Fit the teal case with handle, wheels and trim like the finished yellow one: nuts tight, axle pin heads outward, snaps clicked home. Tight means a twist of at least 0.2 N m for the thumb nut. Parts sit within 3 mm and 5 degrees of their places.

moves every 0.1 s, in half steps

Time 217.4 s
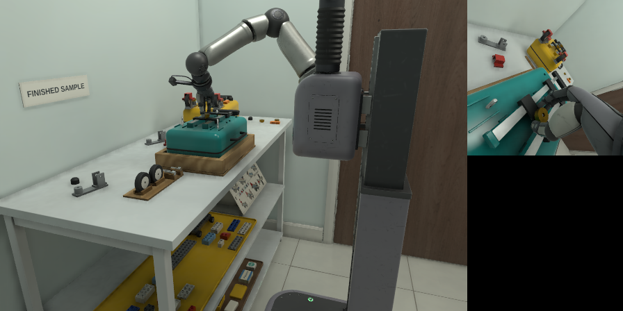C518 R474556543500600500519500598028t511520604i521558605m505563605r492535549e535483544

Ri499506501m500501500r500500505
Rm500498501r500499505
Rt501499500m500498500r500499504
Rr500499503
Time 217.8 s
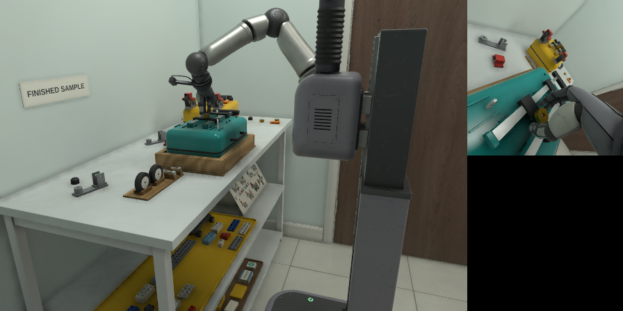C518 R474556543500600500519500598033t512516604i520562605m505563605r492534555e535483544

hold
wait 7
R500480498t500495500i500505500m500505500
R500462498
R500448498
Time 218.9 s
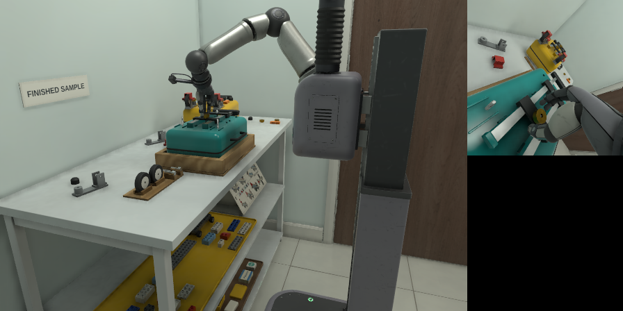C518 R474554543499600500519500598040t512513604i520566606m505566605r492534555e536482544

R502450498
R500464498
R500480498
hold
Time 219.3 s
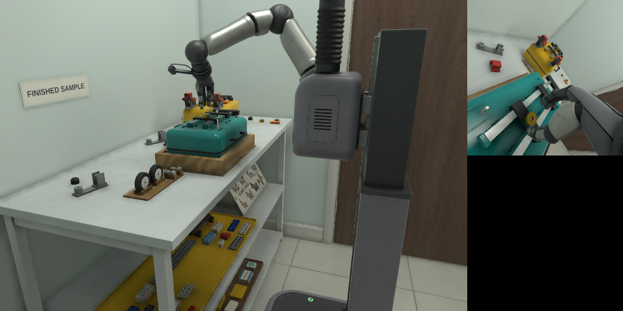C518 R474548543499600500519500598043t512512604i520567605m505567605r492534555e538480543

hold
hold
B500499500
B500492500
